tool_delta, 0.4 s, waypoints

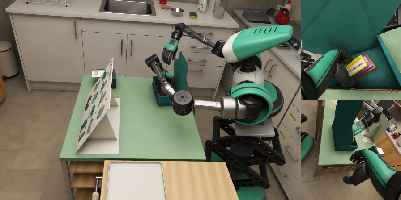R 206 766 1472, 0 100 0, -49 0 -87, 59, tips 15 10 124, 21 84 125, 4 84 125, -12 85 122, -27 87 109. L 166 836 1243, -1 100 0, -89 -1 -45, 60, tips 15 -9 124, 21 -84 125, 4 -84 125, -13 -84 122, -28 -87 109. Base. Camera 1683, 5 60 80, 100 -9 0

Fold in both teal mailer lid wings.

R500500500500500500499t499500500i500500500m500500500r500500500l500500500 L520512441500500500501t500501500i500500500m500500500r500500500l500500500 B500500500
